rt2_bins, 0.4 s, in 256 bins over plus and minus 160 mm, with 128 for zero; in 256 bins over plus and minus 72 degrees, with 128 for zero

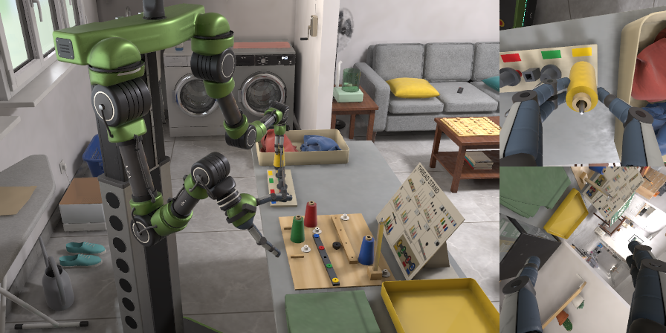R 540 -168 1231, 62 61 -50, -20 73 65, 126, tips 0 -75 146, 12 74 147, -12 74 147. L 50 810 942, 1 -1 -100, -36 93 -1, 35, tips 0 26 145, 12 -26 146, -12 -26 146. Base. Camera 1007 -1124 1932, -45 77 -45, 87 50 0

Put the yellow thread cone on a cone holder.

0 128 128 128 128 128 128 0 128 128 128 128 128 128 128 128 128 128 128 122 128 127 128 214 128 133 130 128 124 129 128 124 130 128 128 128
